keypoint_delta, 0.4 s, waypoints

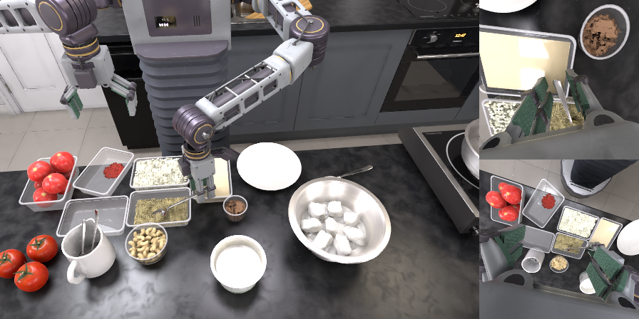R -305 468 587, 0 100 0, 99 0 10, 112. L -98 703 542, 0 100 0, 47 0 -88, 36. Camera 761, 0 73 68, 100 -1 0

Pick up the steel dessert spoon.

R500500500495500500504500500 L501501500495500510503500492
